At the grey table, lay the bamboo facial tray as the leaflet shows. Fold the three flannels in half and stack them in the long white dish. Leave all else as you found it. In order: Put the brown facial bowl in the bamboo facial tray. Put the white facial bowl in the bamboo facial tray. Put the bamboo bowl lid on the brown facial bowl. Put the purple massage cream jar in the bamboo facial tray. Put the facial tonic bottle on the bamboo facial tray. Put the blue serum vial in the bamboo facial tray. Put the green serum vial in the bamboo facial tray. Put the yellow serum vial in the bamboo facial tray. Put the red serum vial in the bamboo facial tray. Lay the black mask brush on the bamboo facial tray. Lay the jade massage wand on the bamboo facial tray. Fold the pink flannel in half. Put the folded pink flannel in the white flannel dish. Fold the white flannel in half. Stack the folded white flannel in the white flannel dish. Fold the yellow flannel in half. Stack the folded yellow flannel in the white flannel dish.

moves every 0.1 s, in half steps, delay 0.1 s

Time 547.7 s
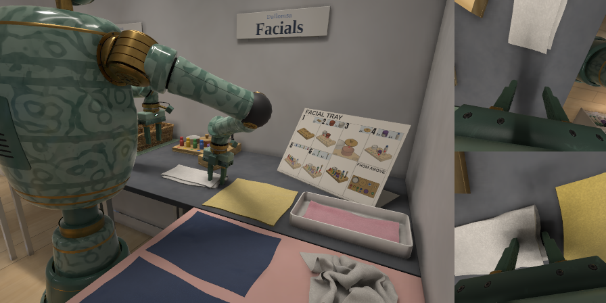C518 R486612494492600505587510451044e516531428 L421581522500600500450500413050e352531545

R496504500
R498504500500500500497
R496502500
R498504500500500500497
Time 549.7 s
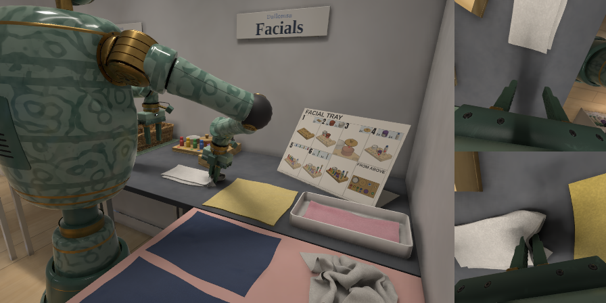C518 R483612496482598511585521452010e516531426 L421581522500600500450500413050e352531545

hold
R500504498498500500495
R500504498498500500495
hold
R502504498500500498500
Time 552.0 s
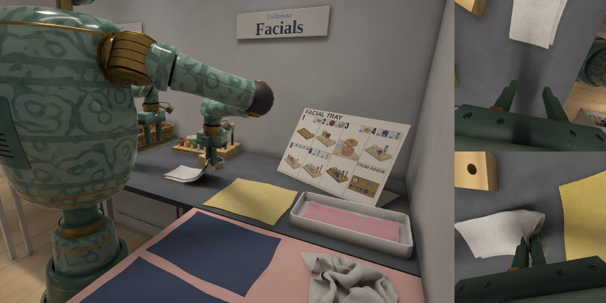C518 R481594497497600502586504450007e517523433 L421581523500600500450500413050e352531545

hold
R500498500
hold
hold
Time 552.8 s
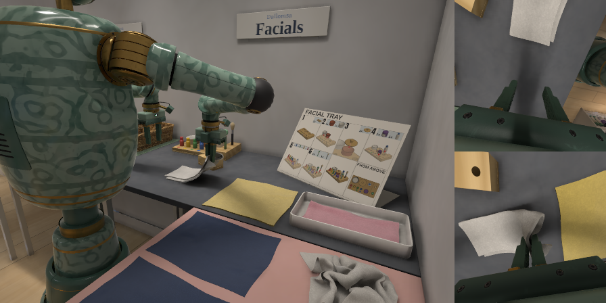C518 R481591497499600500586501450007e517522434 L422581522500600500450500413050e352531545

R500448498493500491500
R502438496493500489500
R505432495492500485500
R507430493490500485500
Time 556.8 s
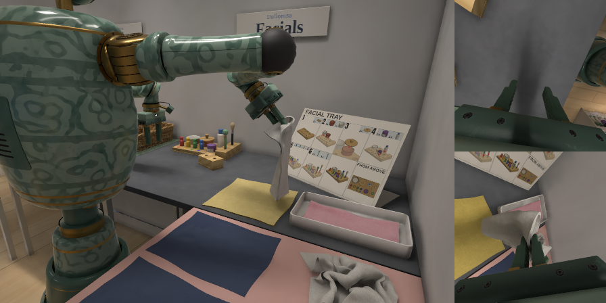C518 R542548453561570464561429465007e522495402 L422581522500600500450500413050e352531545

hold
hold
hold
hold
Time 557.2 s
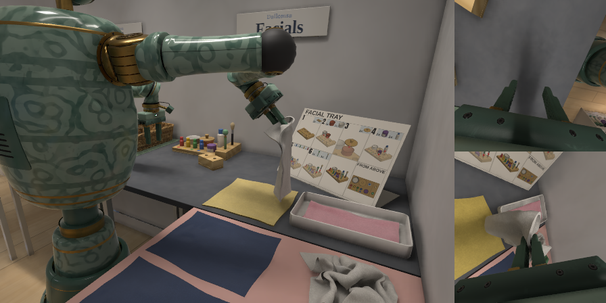C518 R542548453561570464561429465006e522495402 L422581522500600500450500413050e352531545

hold
hold
hold
hold
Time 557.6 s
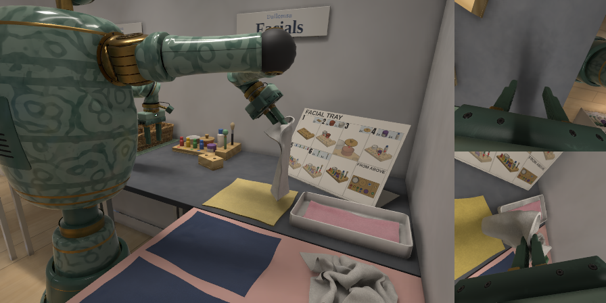C518 R542548453561570464561429465006e522495402 L422581522500600500450500413050e352531545

hold
hold
hold
hold
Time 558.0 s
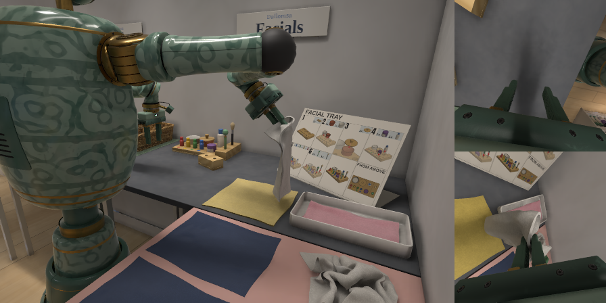C518 R542548453561570464561429465006e522495402 L422581522500600500450500413050e352531545

hold
hold
hold
hold
hold
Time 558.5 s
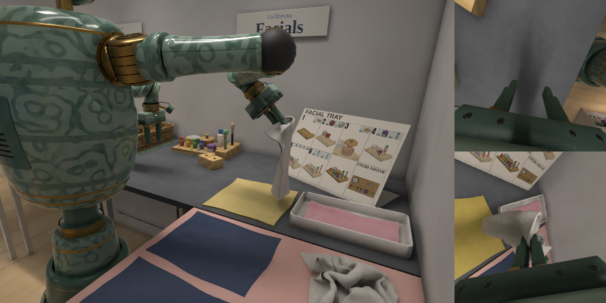C518 R542548453561570464561429465006e522495402 L422581522500600500450500413050e352531545

hold
hold
hold
R502500498500500502500
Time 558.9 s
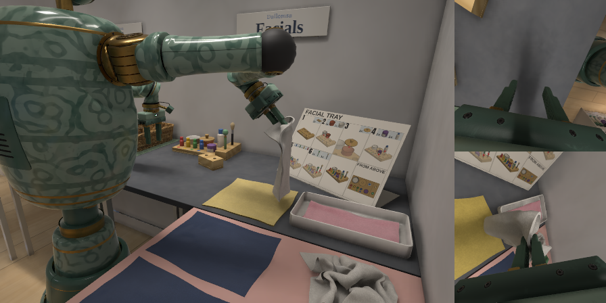C518 R542548453561570464561429465006e522495402 L422581522500600500450500413050e352531545

R502500498502500504500
R503500496505500507500
R505500495507500511500
R507502493510500515500
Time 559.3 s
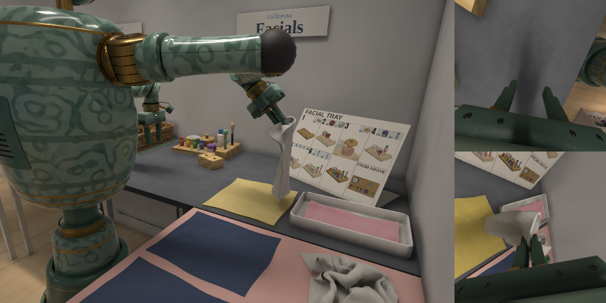C518 R543548452557575467565434462006e521496399 L422581522500600500450500413050e352531545

R511502493512500519500
R513504490513500521500
R513506488513500521500
R515506488513500521500
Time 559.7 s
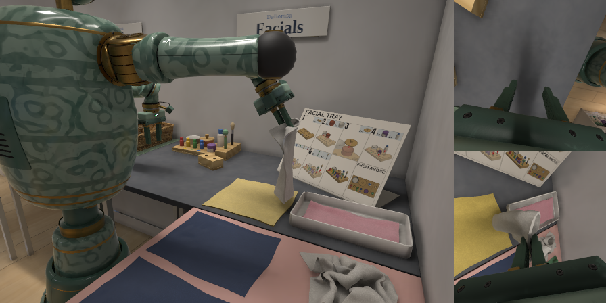C518 R546549450545586474574448457006e520498391 L422581522500600500450500413050e352531545

R517506488515500522500
R518510486515500522500
R520514483513500521500
R522516483510500517500
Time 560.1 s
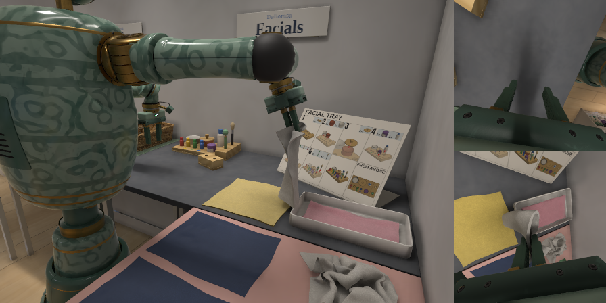C518 R551552447529594483581466453006e517499385 L422581522500600500450500413050e352531545

R524518483510500513500
R522520483507500511500
R522522483505500509500
R524522485505500505500
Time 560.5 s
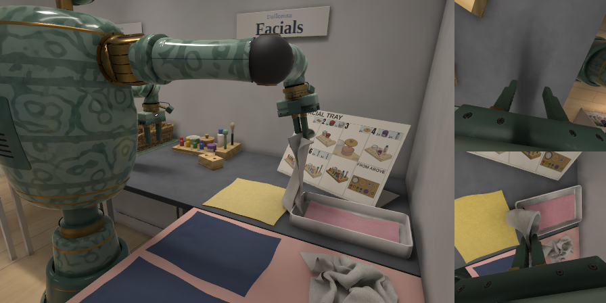C518 R556557444520597488584476451006e516500383 L422581522500600500450500413050e352531545

R522522485502500504500
R522524483
R522524483502500502500
R522524483
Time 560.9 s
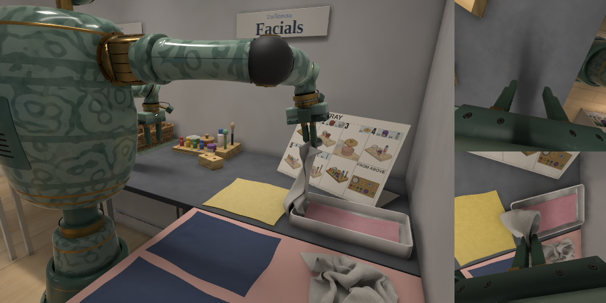C518 R561562441518598489585478451006e516500383 L422581522500600500450500413050e352531545

R522526483
R522526485500500498500
R522526485500500496500
R522524485500498496500
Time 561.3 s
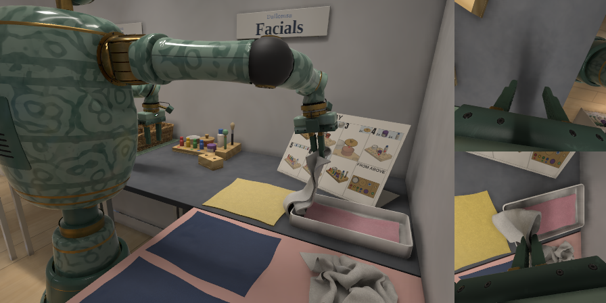C518 R567568437519598489584478451006e517501383 L422581522500600500450500413050e352531545

R524524483498500496500
R524524483498500496500
R522524483500500496500
R522524481497500494500
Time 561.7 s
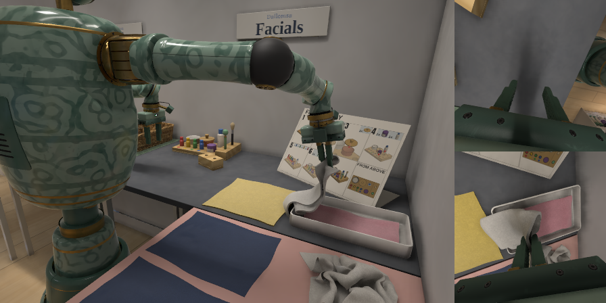C518 R572574433522597487584475452006e517501384 L422581522500600500450500413050e352531545

R522524481497500494500
R522524483497500494500
R524524483497500494500
R524524481497500494500
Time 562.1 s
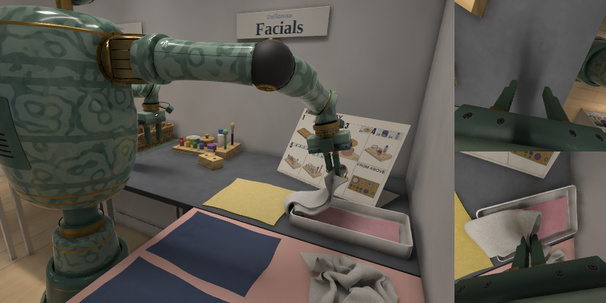C518 R578580429525596485583470452006e518502387 L422581522500600500450500413050e352531545

R524522481497500494500
R524524481497500494500
R524524481497500492500
R524522481497500492500
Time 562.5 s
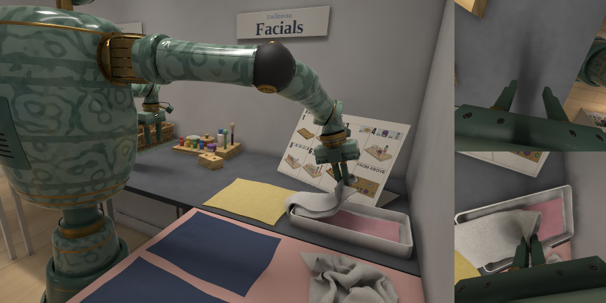C518 R583586425529594483581466453006e519504389 L422581522500600500450500413050e352531545

R524522481497500494500
R524522479497500494500
R524522481497500492500
R526522481495498493500
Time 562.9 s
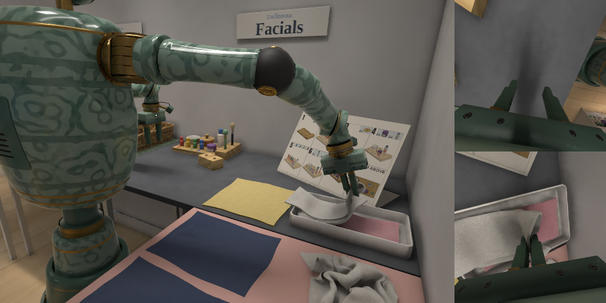C518 R589592421533592481580462454006e520505393 L422581522500600500450500413050e352531545

R526520479495500493500
R524520481497500492500
R524522481497500492500
R526522481497500492500
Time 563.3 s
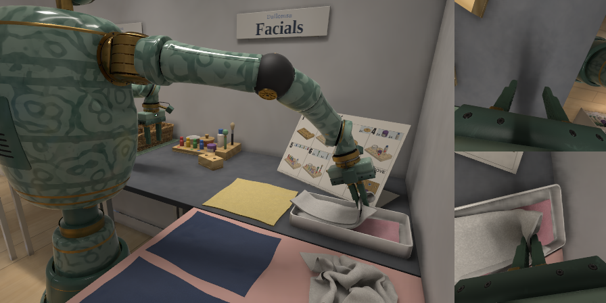C518 R595597417538590478578456455006e521508397 L422581522500600500450500413050e352531545

R526520481497500494500
R526520479495500495500
R526520481495500493500
R522516485
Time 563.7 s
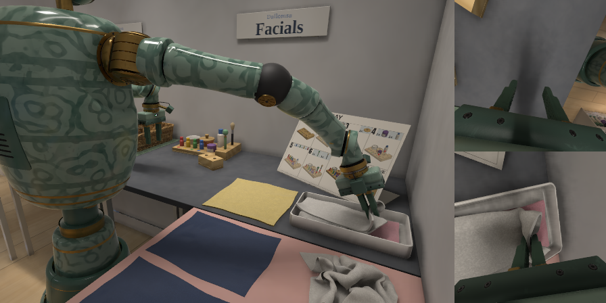C518 R600601413541588476576453456006e521512402 L422581522500600500450500413050e352531545

R517512488497500494500
R511506493
R507504495
hold
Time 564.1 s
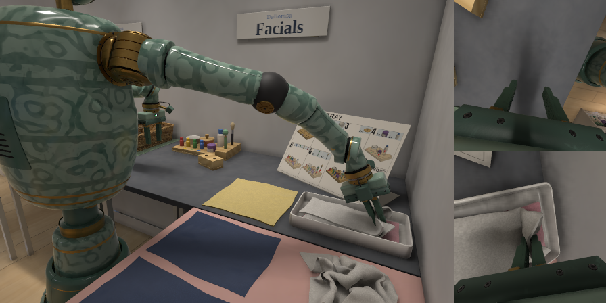C518 R603604411543587475575450457006e521517407 L422581522500600500450500413050e352531545

hold
hold
hold
R504496498500500498509
R508494497498500498518
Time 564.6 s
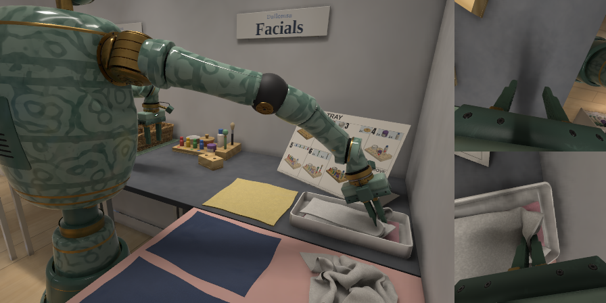C518 R604604411544586475575450457014e521518407 L422581522500600500450500413050e352531545

R507494495498500496500
R505494495498500496509
R507492495
R507494495500500498500
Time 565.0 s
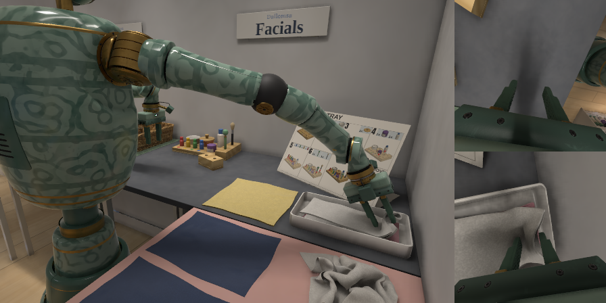C518 R605603410545585473574448457033e521518408 L422581522500600500450500413050e352531545

R507496493500500496500
R511496493498498496500
R513498492
R513498492498500498500
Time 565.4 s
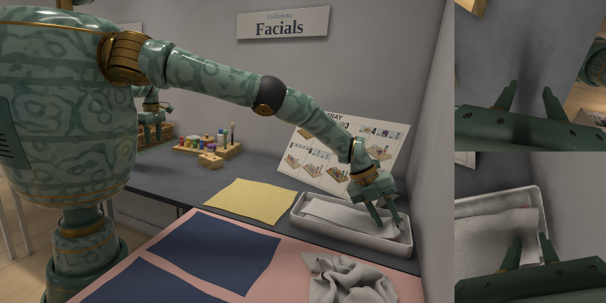C518 R608602408547584473573446459033e520520409 L422581522500600500450500413050e352531545

R513498492498500496500
R511496493
R505490495
R500482500500498500500
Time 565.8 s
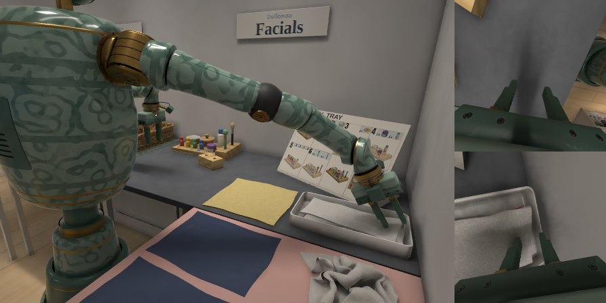C518 R610602407548583472572444459033e519523412 L422581522500600500450500413050e352531545

R493468505498494504500
R483456508497490508500e509436457
R466446518495484513500
R449444528494478517500
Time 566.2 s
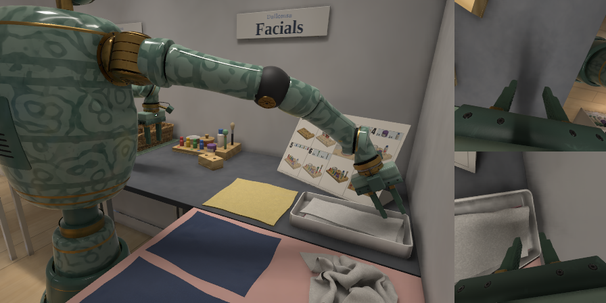C518 R606592410546585474578448467033e521510402 L422581523500600500450500413050e352531545

R440450535492474519500
R436458538492472519500
R434466540494472519500
R434472540494472519505
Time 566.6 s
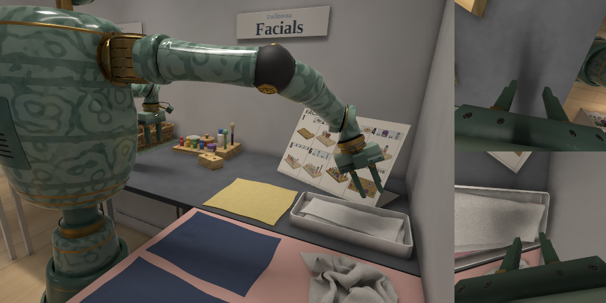C518 R593582418539589478589457487033e519503388 L422581522500600500450500413050e352531545

R431478543496472521500
R429482545496472521509
R429486545496472519500
R429492543496472519510
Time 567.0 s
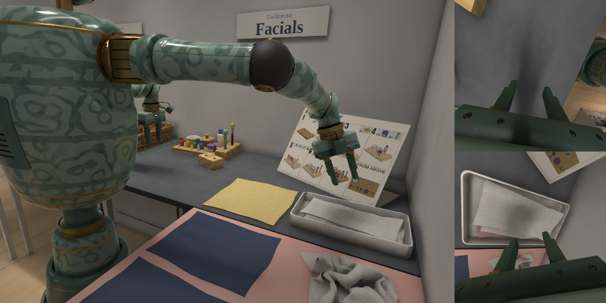C518 R577578427532593482595470509046e516502383 L422581522500600500450500413050e352531545

R427494543498470518500
R425498545498470518512
R425500545498470516500
R423502547500470516512
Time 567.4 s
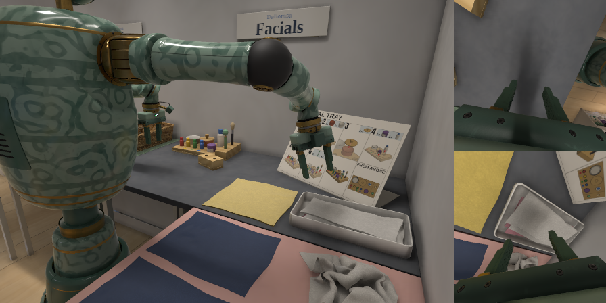C518 R561577437524596487593481531068e516502382 L422581522500600500450500413050e352531545

R421506548500470516500
R421508548500470516510
R419510548500468516500
R417514548502468514507
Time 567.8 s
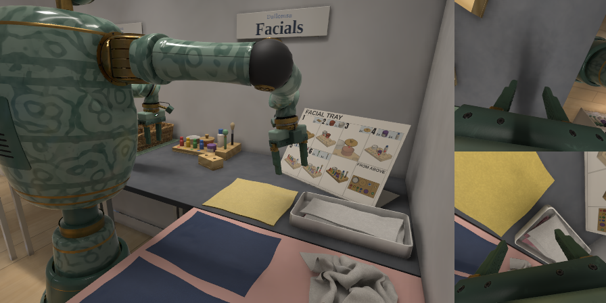C518 R544579447515598491585492552090e517502385 L422581522500600500450500413050e352531545

R419516548504470514500
R421516546504472514503e514500533
R423518545503472512500e512498537
R425522545503474510500e513500543
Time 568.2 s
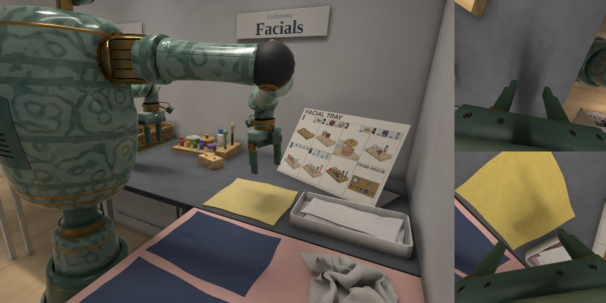C518 R526583458508600496571497570100e520502391 L422581522500600500450500413050e352531545

R423530545503476510500
R427532545503476510500
R430540541503478508500
R436546536503480506500
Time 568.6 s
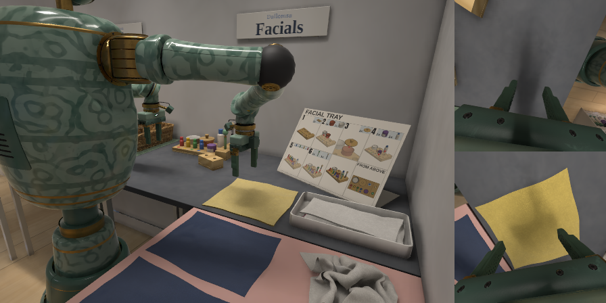C518 R510591467502600498557500582100e522504404 L422581522500600500450500413050e352531545

R449546528502484504500
R464540520502490504500
R479530511
R491518505502498500500
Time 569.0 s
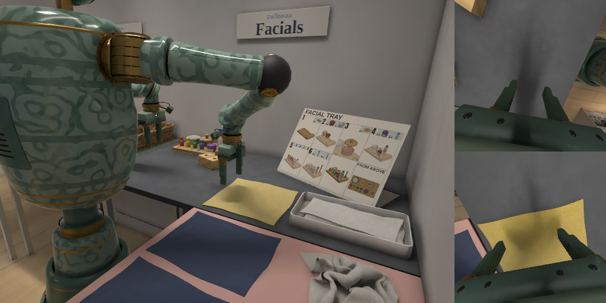C518 R501599472500600499550501587100e523508412 L422581523500600500450500413050e352531545

hold
hold
hold
R500502500
R500508500
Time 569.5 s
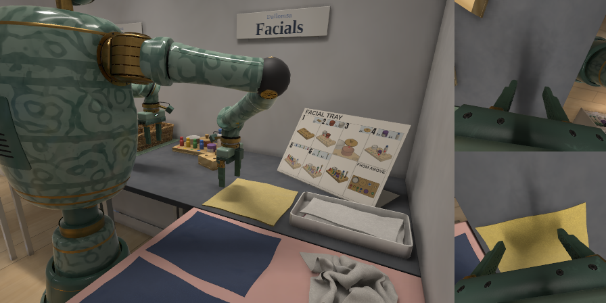C518 R500601472500600500550500587100e523509413 L422581522500600500450500413050e352531545

R498514500
R498518498
R498526498
R498532500
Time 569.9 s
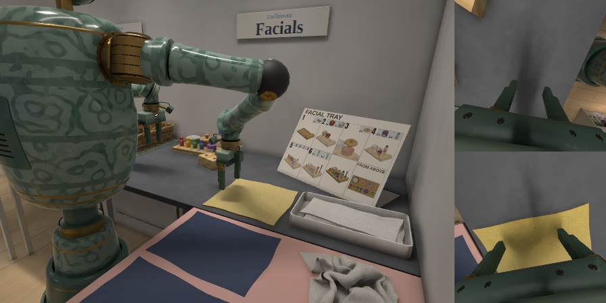C518 R500605472500600500550500587100e522511415 L421581522500600500450500413050e352531545

R496528500
R498520500
R498514500
R500508500
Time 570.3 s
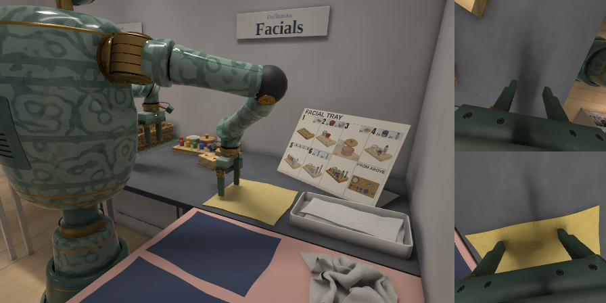C518 R500611473500600500550500587100e522514417 L422581522500600500450500413050e352531545

hold
R500500500
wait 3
R498500500
R498502500
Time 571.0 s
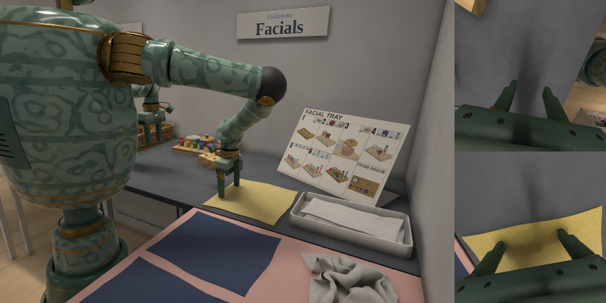C518 R500611473500600500550500587100e522514417 L422581522500600500450500413050e352531545

R500502498
R500502498
hold
R500502500
hold
R500502498
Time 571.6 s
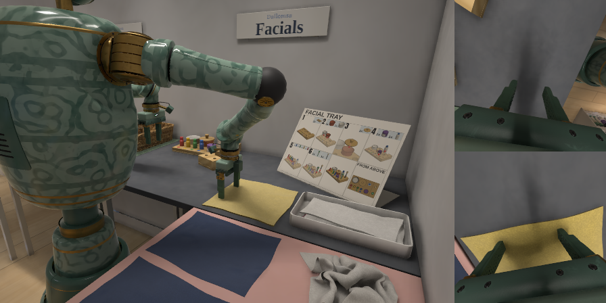C518 R500612473500600500550500587100e522514417 L421581522500600500450500413050e352531545

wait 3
R496502500
R492502503
R487502508500500502500
R477502513
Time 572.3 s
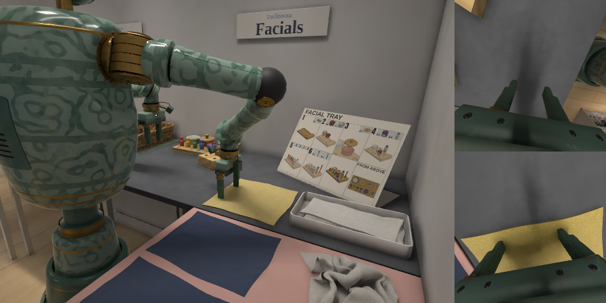C518 R499612473500600500550500587100e522515418 L422581522500600500450500413050e352531545

R470502518
R464502520
R460502521
R462502521
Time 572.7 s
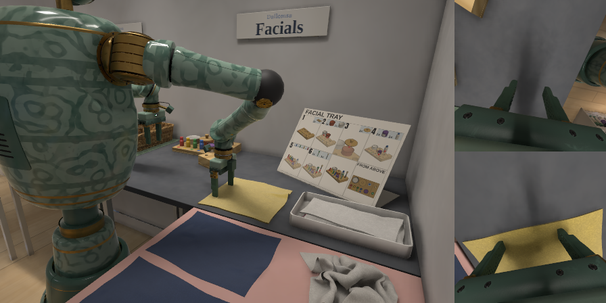C518 R492612477500600500550500587100e521516424 L422581522500600500450500413050e352531545

R462502521
R460502521
R460502521
R460502523
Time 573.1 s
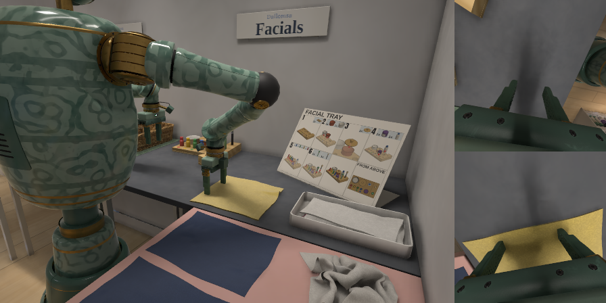C518 R485612481500600500550500587100e519518430 L422581522500600500450500413050e352531545

R460502521
R462502521
R460502521
R460500521
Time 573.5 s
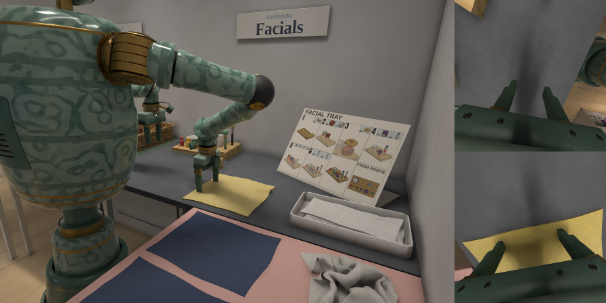C518 R477612486500600500550500587100e517520437 L422581522500600500450500413050e352531545

R460502521
R462502521500500500500
R462502521
R462502523
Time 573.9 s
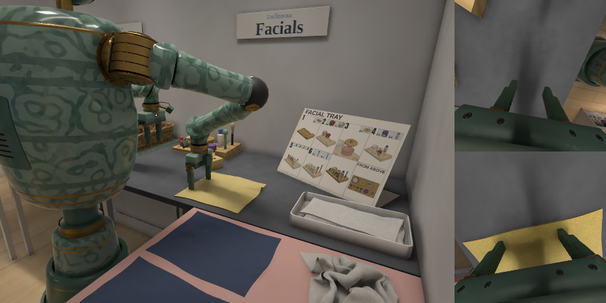C518 R470612490501600500550499586100e514522444 L422581522500600500450500413050e352531545

R462502521
R462502521
R462502521
R462502521
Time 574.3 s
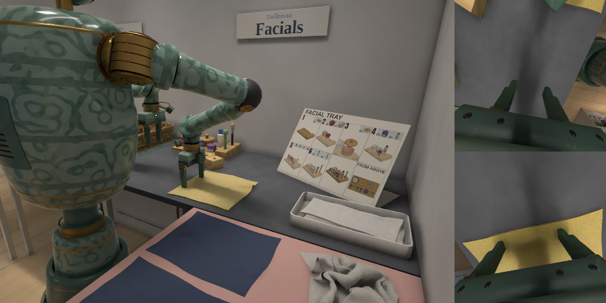C518 R462612494501600500550499586100e510523451 L422581522500600500450500413050e352531545

R460502521
R460502523
R460500523
R462502521
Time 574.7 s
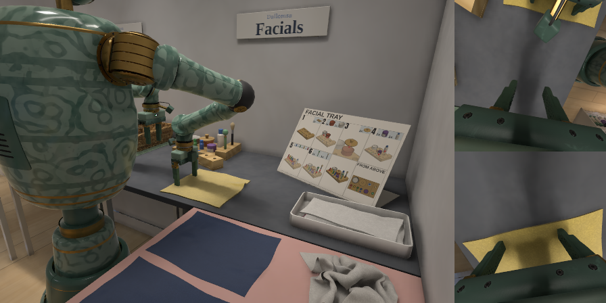C518 R456612498501600500550500586100e507524456 L422581522500600500450500413050e352531545

R468502518
R474500515
R481502510
R489502505
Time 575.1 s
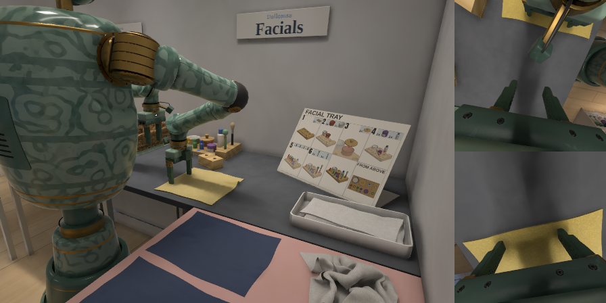C518 R450612502501600500550500586100e502526461 L422581522500600500450500413050e352531545

R492502503
hold
hold
R496496500
R498488500 L500500500
